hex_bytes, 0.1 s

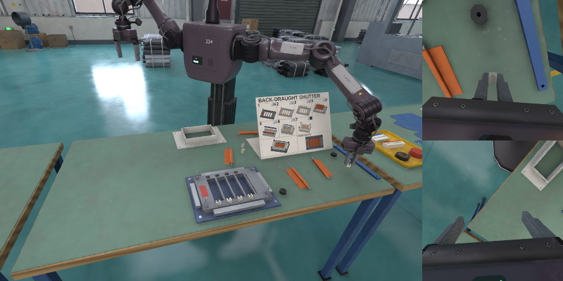R -392 237 1105, 0 100 0, 87 0 -50, 110. L 652 604 785, 0 100 0, 98 0 -22, 15. Base. Camera 1449, 2 54 84, 100 -3 0

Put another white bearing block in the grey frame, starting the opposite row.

8008008008008008000007B274C7888007FC8D3FFB800800800
